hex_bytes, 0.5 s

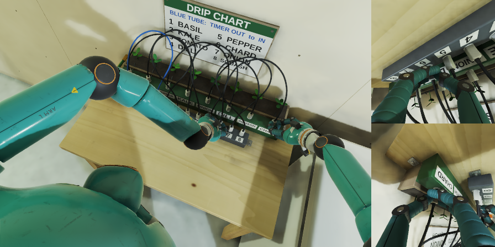R 350 760 416, -22 70 68, -83 23 -51, 0, tips 0 -7 144, 12 -3 142, -12 15 146. L 144 789 428, 41 71 57, -57 -29 77, 0, tips 0 8 145, 12 5 141, -12 -13 146. Base. Camera 1567, 3 88 48, 100 -3 0

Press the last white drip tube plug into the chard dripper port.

84A82285F800800800FFF8008008008008008008008008008477D3864800800800FFF800800800800800800800800800800800800
